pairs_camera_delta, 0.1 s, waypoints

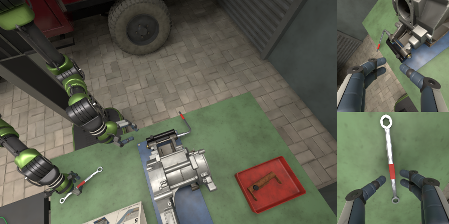R -445 353 803, 2 41 91, -66 -68 32, 29, tips 0 -24 146, 12 23 146, -12 23 146. L -158 94 712, 66 13 74, -32 94 12, 29, tips 0 23 145, 12 -22 147, -12 -22 146. Base. Camera 1682, -5 -44 -90

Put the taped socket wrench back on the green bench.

R: position x=-4 y=-33 z=-66 rotation rx=-0.1 ry=+0.0 rz=+0.7 grip=+1 thumb thumb_x=+0 thumb_y=+0 thumb_z=+0 index index_x=+0 index_y=+0 index_z=+0 middle middle_x=+0 middle_y=+0 middle_z=+0 | L: position x=+0 y=+0 z=+0 rotation rx=-0.4 ry=-0.2 rz=+0.2 grip=+1 index index_x=+0 index_y=+0 index_z=+0 middle middle_x=+0 middle_y=+0 middle_z=+0 | base forward=+0 left=+0 turn_left=+0.0
